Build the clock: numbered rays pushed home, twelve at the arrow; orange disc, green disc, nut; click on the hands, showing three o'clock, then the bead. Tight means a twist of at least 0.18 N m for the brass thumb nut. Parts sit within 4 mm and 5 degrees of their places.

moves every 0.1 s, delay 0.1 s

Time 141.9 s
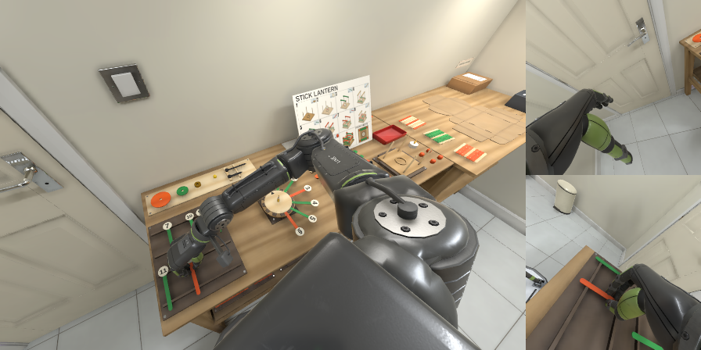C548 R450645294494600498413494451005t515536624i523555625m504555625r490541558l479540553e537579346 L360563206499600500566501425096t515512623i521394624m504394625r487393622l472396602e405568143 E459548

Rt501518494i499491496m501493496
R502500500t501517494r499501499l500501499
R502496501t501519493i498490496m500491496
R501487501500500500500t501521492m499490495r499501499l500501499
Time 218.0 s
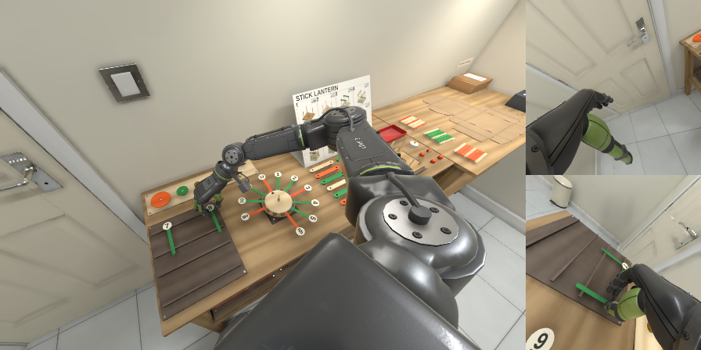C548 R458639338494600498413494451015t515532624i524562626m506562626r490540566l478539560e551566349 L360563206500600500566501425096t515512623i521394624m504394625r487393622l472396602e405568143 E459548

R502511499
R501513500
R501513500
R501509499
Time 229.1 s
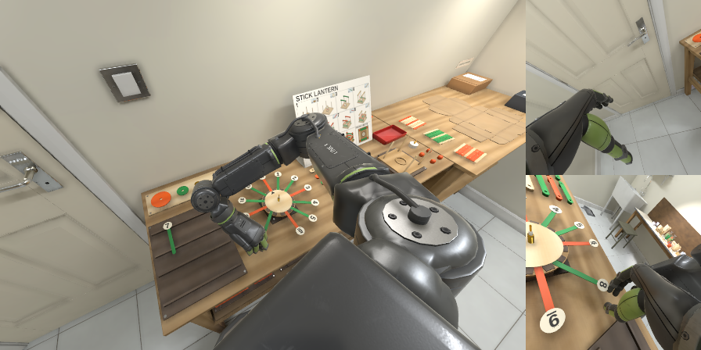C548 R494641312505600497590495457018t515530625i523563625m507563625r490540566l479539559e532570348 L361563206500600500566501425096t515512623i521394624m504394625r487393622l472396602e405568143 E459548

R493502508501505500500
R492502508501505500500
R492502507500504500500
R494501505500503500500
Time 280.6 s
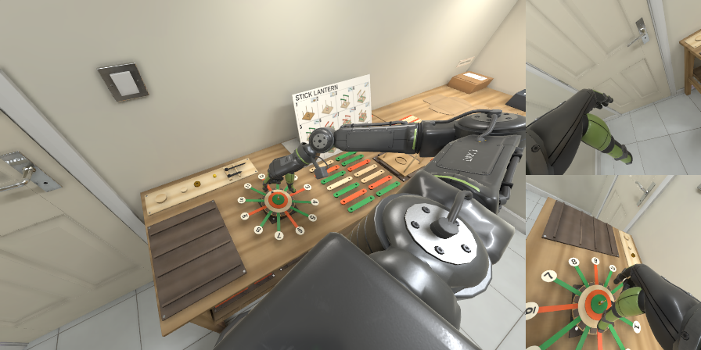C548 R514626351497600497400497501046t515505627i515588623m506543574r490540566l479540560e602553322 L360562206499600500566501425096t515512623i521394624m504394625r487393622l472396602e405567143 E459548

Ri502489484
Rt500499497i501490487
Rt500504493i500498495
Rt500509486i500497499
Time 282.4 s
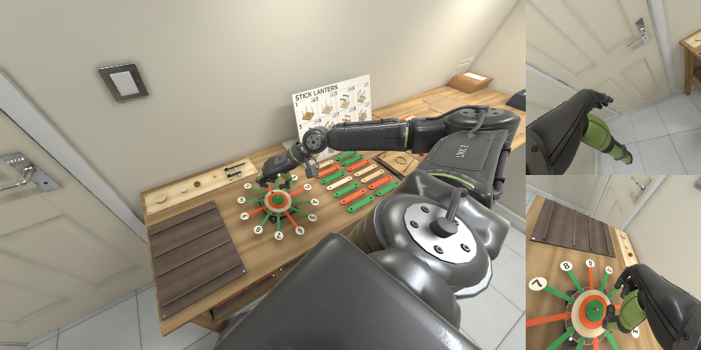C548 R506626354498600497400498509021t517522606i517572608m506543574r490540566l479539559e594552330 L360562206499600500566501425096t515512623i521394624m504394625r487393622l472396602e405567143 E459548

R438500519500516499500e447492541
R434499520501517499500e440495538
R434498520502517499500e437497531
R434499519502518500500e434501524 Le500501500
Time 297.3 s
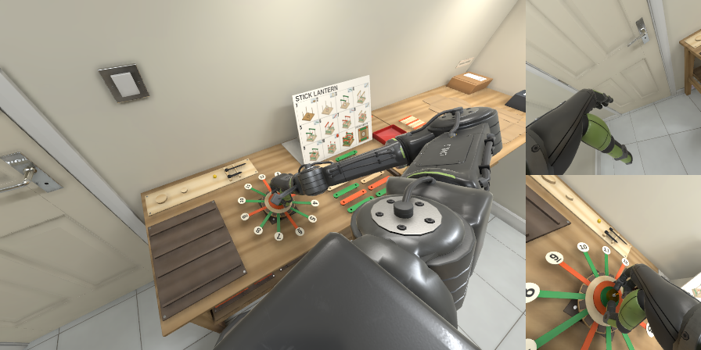C548 R515640351499600501460499592011t518529606i517565608m506544565r490542557l478541552e594556330 L360563206499600500566501425096t515512623i521394624m504394625r487393622l472396602e405568143 E459548

R500500498500554500500
R499500498500555500500
R499500498499556499500e452520525
R499500497499556499500
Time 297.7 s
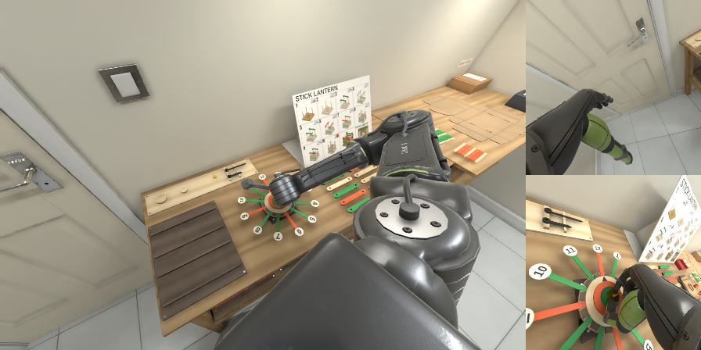C548 R515640351498600501540500592011t518529606i517565608m506544565r490542557l478541552e576564341 L360563206499600500566501425096t515512623i521394624m504394625r487393622l472396602e405568143 E459548

R499500497499555500500t500502499i501495498e461513514
R499500497499551500500
R499500498499540499500t500501499i501498499
R500500498499524499500t500499500i499500500
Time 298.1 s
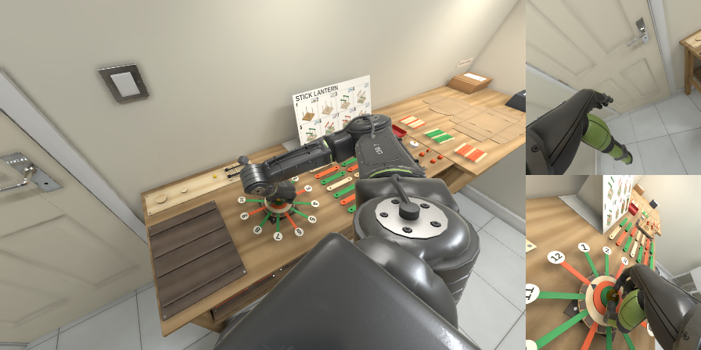C548 R515640350499600502591500542011t518529606i518565608m506544565r490542557l478541552e563569345 L360563206499600500566501425096t515512623i521394624m504394625r487393622l472396602e405568142 E459548

R500500498499511500500t500497500i500502500
Rt499495501i499504500
R500500499500501501500t499495500i499505500m500499503r500500502l500499502
Ri499505500m500499506r500498503l500500503
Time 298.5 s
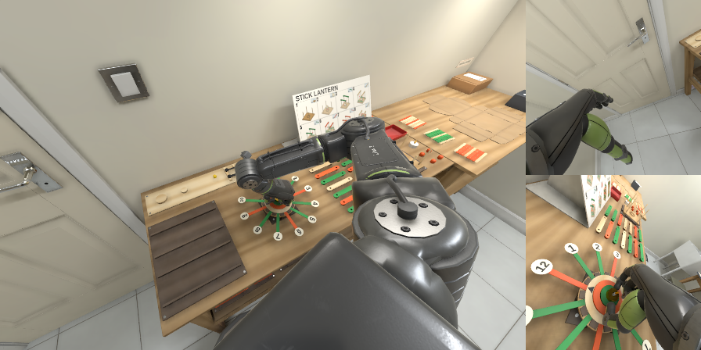C548 R515641349499600501595501532018t517524607i517569608m506544565r490542558l478541552e562570345 L360563206499600500566501425096t515512623i521394624m504394625r487393622l472396602e405568143 E459548

R501499500500500500500i500502500m500499507r500497504l500500504
Rm500500506r500499503l500500503
Rr500500502
R501500501500497500500r500500502l501498503
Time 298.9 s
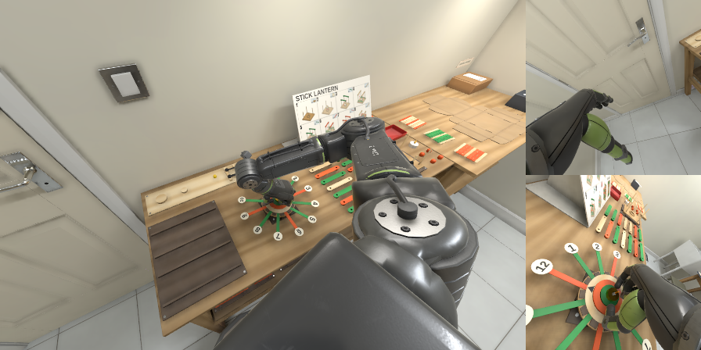C548 R515640349499600501595501532020t517523606i517571608m506543573r490540562l478541556e562570345 L360563206499600500566501425096t515512623i521394624m504394625r487393622l472396602e405568143 E459548

R501501502500492499500t500501500m500500501r500500502l501498503
R501501502500479499500r500500502
R501500502500464500500r500500502
R502499501500453500500r500500502e523487495
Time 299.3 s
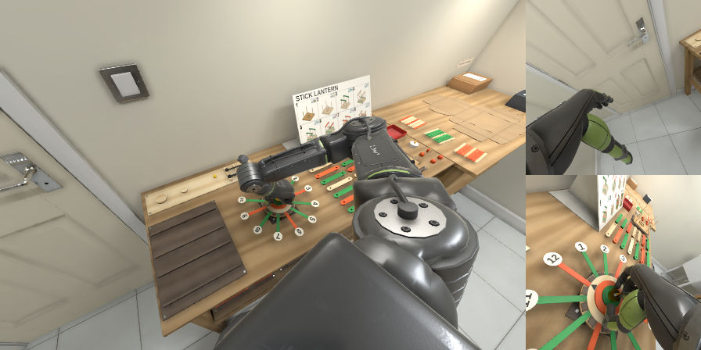C548 R515641350500600501580499560019t517523606i517571608m506543574r490540565l479539559e565569345 L360563206500600500566500425096t515512623i521394624m504394625r487393622l472396602e405568143 E459548

R502499500500447500500
R501499500500445500500
R501499501500444500500
R501499501500444501500
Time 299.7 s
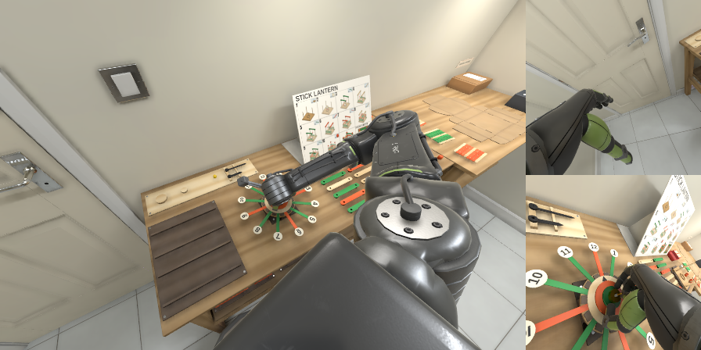C548 R515641351500600501511499599019t517524606i517571608m506543574r490540566l479539559e581562339 L360563206499600500566501425096t515512623i521394624m504394625r487393622l472396602e405568143 E459548

R502499501500445501500
R502499501500449501500
R501499501500455501500
R501500501500459501500
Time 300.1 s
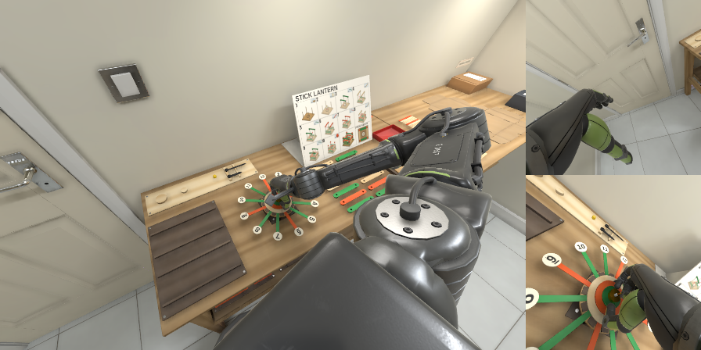C548 R515641351500600502439499579019t517524606i517571608m506543574r490540566l479539559e597554328 L360563206499600500566501425096t515512623i521394624m504394625r487393622l472396602e405568143 E459548

R501500501500467501500
R500499502500475501500
R499499502500479501500
R500499502500480500500
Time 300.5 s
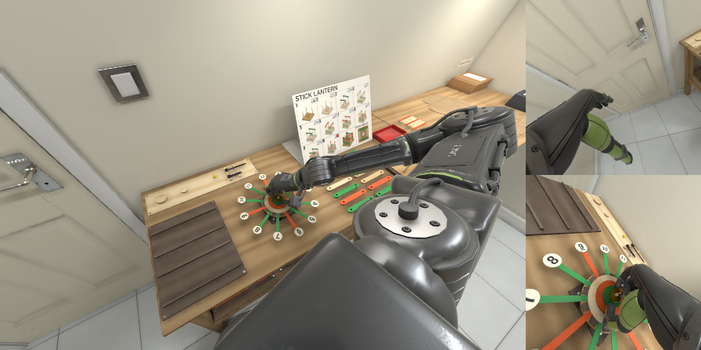C548 R515641351499600501412499547019t517524606i517571608m506543574r490540566l479539559e600552325 L360563206499600500566501425096t515512623i521394624m504394625r487393622l472396602e405568143 E459548

R501499501500480500500
R500499501500480500500
R500500501501480500500
R500500500500479500500
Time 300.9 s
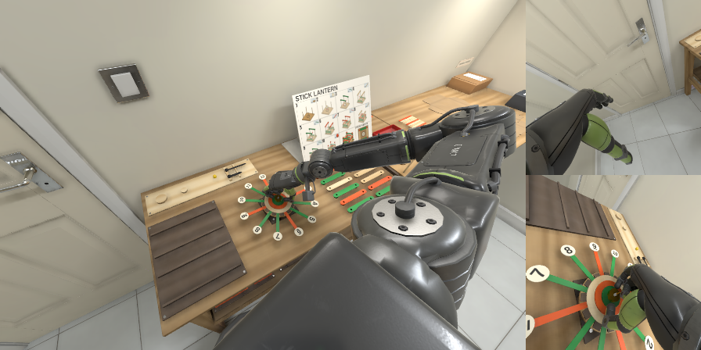C548 R515641352499600501401499515019t517524606i517571608m506543574r490540566l479539559e599552326 L360563206499600500566501425096t515512623i521394624m504394625r487393622l472396602e405568143 E459548

R500500500500479500500
R499499500500479500500
R499500499500477500500
R499500499500466500500
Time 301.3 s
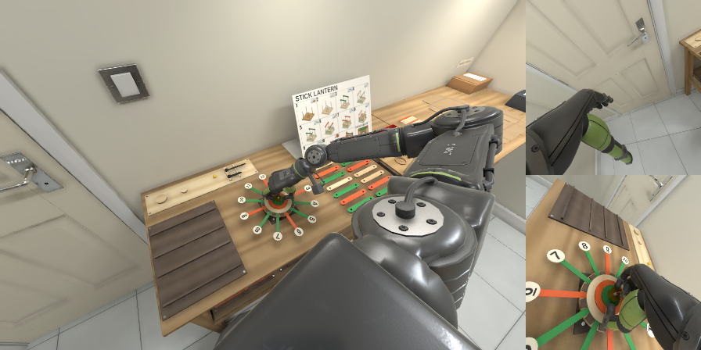C548 R515641351499600501401499486019t517524606i517571608m506543574r490540566l479539559e596554328 L360563206499600500566501425096t515512623i521394624m504394625r487393622l472396602e405568143 E459548

R499499499500455500500e477509521
R499499499499448500500
R499499500500446500500
R499500499500444500500e460508525
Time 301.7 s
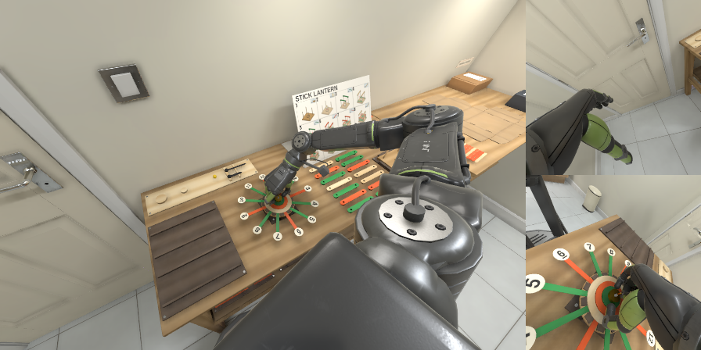C548 R514641351498600500436499423019t517524606i517571608m506543574r490540566l479539559e584559337 L360563206499600500566501425096t515512623i521394624m504394625r487393622l472396602e405568142 E459548

R500500498500444499500
R500499499501444499500
R501500499500444499500
R501500500500445500500e465503512
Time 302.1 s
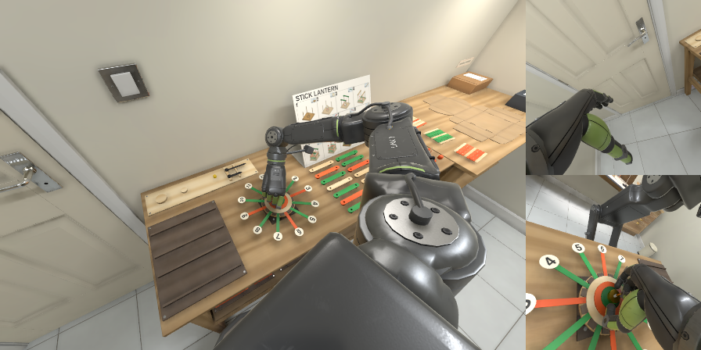C548 R514641350499600498525499403019t517524606i517571608m506543574r490540566l479539559e567561345 L360563206499600500566501425096t515512623i521394624m504394625r487393622l472396602e405568143 E459548

R501500500501445500500
R502500499501447500500
R502500499501451500500t500503500i500496500e482497505
R501500499501464500500t501504500i501495500
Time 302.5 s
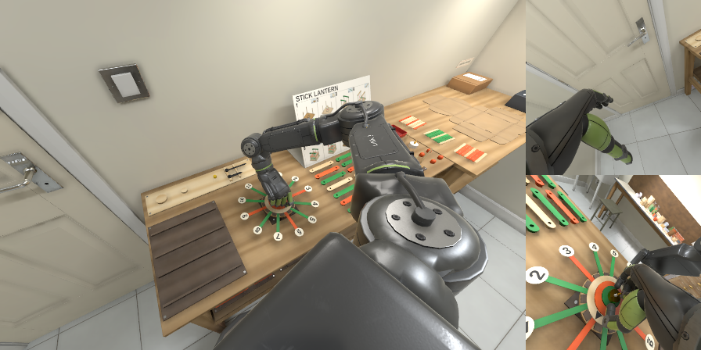C548 R514641350499600499581500441018t517524606i517570608m506543574r490540566l479539559e557561348 L360563206500600500566500425096t515512623i521394624m504394625r487393622l472396602e405568142 E459548

R501499500501480499500t501504500i501495500
R501499500500495499500i501495500
R501500500500507500500t500502500i500499500
R501500500500523501500t499499499i500498498
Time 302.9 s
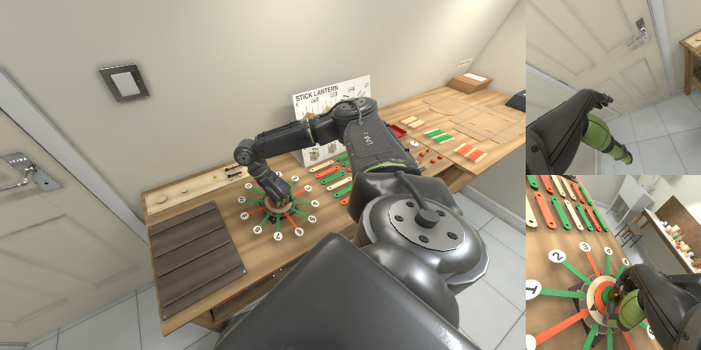C548 R514641350500600500588499452012t517528607i518566609m506543574r490540566l479539559e556561349 L360563206499600500566501425096t515512623i521394624m504394625r487393622l472396602e405568143 E459548

R501500500500539500500t500501498i501495497m500500498r500501498l500501498
R501500500500549500500t500504498i501493497m500500497r500500497l501500497
R500499501500553500500m500500497l501501497e522500494
R500499501500555500500t501506499i501493498m500500497r500500497l501501498
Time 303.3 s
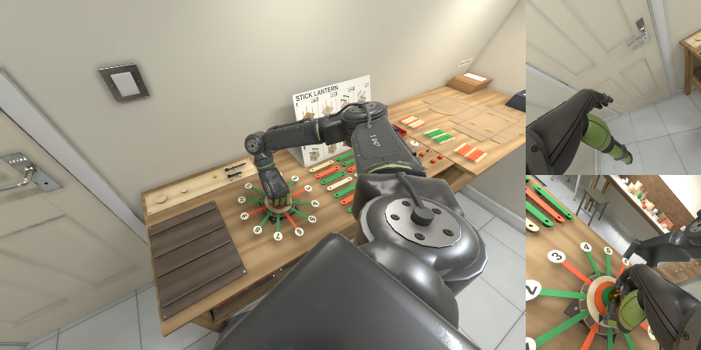C548 R514641350500600499537499407011t517528606i518564607m506543571r490540563l479539557e563562347 L360563206499600500566501425096t515512623i521394624m504394625r487393622l472396602e405568143 E459548

R501499501500555501500m500500497r500500497l501500498
R501499500500555501500m500500497l500500498e538493485
R501499501500555500500m500500497r500500497l500500498
R502499501501555500500
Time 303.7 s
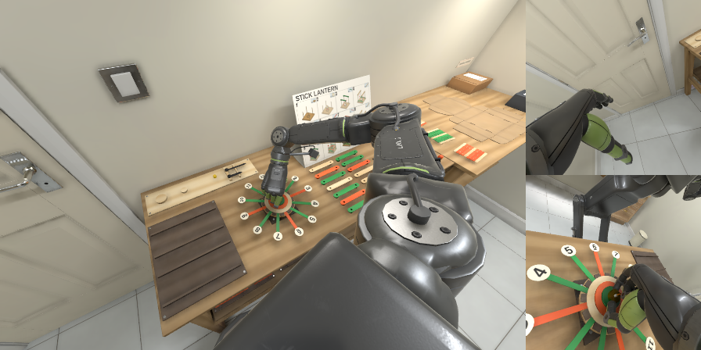C548 R514641351499600499456499410010t517529606i518564608m506543568r490540560l479540554e578559341 L360563206499600500566501425096t515512623i521394624m504394625r487393622l472396602e405568143 E459548

R502500500501555501500m500500497r500501497l500501498
R502500500501552501500
R502499501500548501500
R502500500500541500500m500501498r500501499l500501498
